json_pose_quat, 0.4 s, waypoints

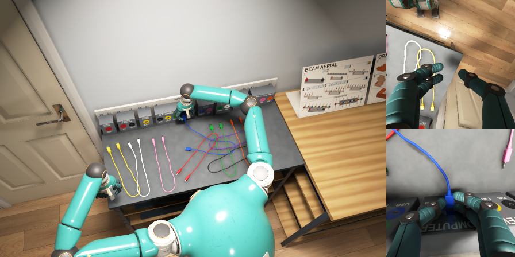R 603 -178 74, 9 5 -100, 29 95 7, 11, tips 0 -16 145, 12 13 146, -12 12 146. L 381 328 147, 1 -1 -100, 0 100 -1, 27, tips 0 23 146, 12 -21 147, -12 -21 147. Base. Camera -161 270 1384, 44 -29 -85, -53 -85 2
{"right": {"position": [0.603, -0.178, 0.074], "rotation": [0.039, 0.148, 0.988, 0.029], "gripper": 0.011, "thumb": [0.000, -0.016, 0.145], "index": [0.012, 0.013, 0.146], "middle": [-0.012, 0.012, 0.146]}, "left": {"position": [0.381, 0.328, 0.147], "rotation": [0.003, 0.001, 1.000, -0.005], "gripper": 0.027, "thumb": [0.000, 0.023, 0.146], "index": [0.012, -0.021, 0.147], "middle": [-0.012, -0.021, 0.147]}, "base": [0.000, 0.000, 0.000]}

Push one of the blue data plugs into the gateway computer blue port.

{"right": {"position": [0.599, -0.178, 0.070], "rotation": [0.017, 0.103, 0.994, 0.019], "gripper": 0.019, "thumb": [0.000, -0.020, 0.145], "index": [0.012, 0.016, 0.146], "middle": [-0.012, 0.017, 0.147]}, "left": {"position": [0.382, 0.327, 0.147]}}
